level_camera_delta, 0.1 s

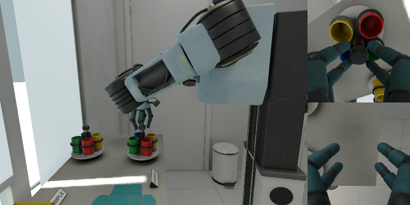R -145 218 1008, -29 96 0, 0 0 100, 57, tips 19 -37 131, 19 37 131, -19 36 131, -19 -36 131. L -57 258 791, 0 100 0, -51 0 -86, 25, tips 18 20 131, 19 -21 131, -19 -20 131, -19 21 131. Base. Camera 411, 0 19 98, 100 2 0

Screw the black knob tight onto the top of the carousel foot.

R500500500500500500499t500500500i500500500m500500500r500500500 L500501500500481500501i500499501m500500500r500500500 B500500500
